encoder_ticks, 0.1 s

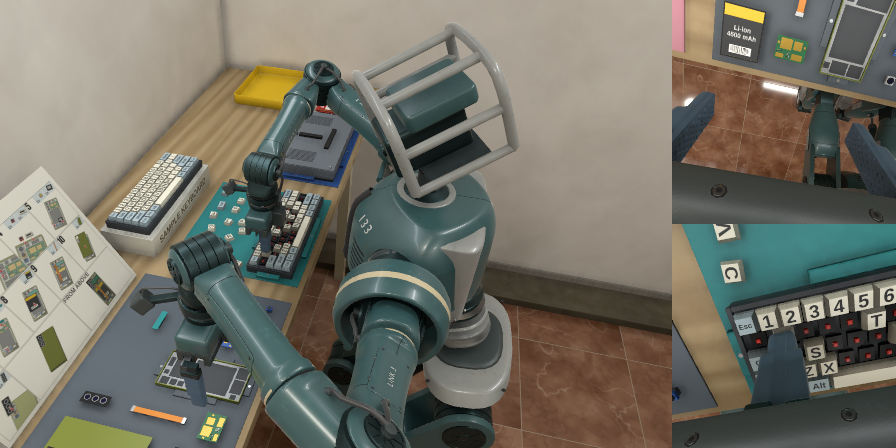R joints 109 32 -106 119 -78 77 -96, 360 -86 50, 0 0 -100, 0 -100 0, 0. L joints 10 111 18 125 -57 99 -141, 289 344 205, 0 0 -100, 0 -100 0, 110. Torso joints 263. Base. Camera 35 795 887, 14 -76 -64, -97 -22 4
3293,2407,838,3406,1159,2926,957,0,2158,3311,2250,3466,1402,3177,443,110,263,0,0,2048

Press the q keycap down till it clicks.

3288,2406,834,3409,1150,2921,961,0,2158,3311,2250,3466,1402,3177,443,110,263,0,0,2048
